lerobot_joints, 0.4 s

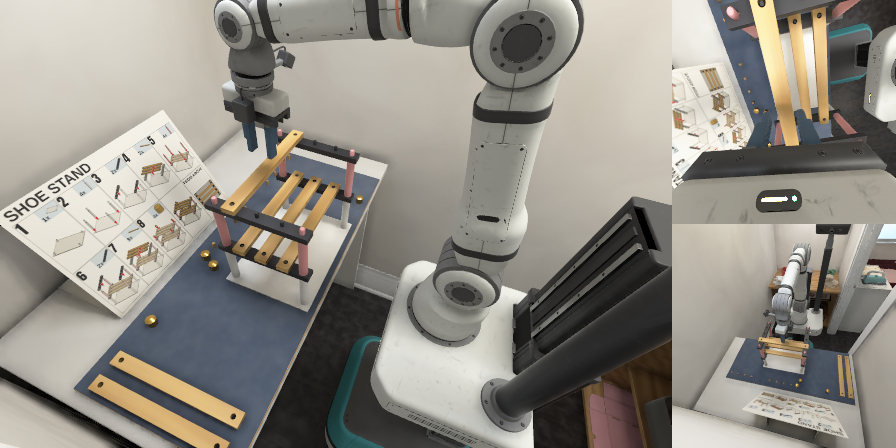R joints 5 6 98 0 75 -88, 508 -40 1187, 0 0 -100, -99 13 0, 36. Torso joints 503. Base. Camera 198 428 1572, 20 -64 -74, -93 -35 6
{"j1.pos": 5.1, "j2.pos": 6.3, "j3.pos": 98.2, "j4.pos": 0.0, "j5.pos": 75.4, "j6.pos": -87.7, "grip.pos": 33, "t1.pos": 502.7, "forward.pos": 0.0, "left.pos": 0.0, "turn_left.pos": 0.0}

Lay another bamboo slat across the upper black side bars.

{"j1.pos": -3.7, "j2.pos": 6.4, "j3.pos": 96.1, "j4.pos": 0.1, "j5.pos": 77.7, "j6.pos": -63.8, "grip.pos": 33, "t1.pos": 502.6, "forward.pos": 0.1, "left.pos": 0.0, "turn_left.pos": 0.0}
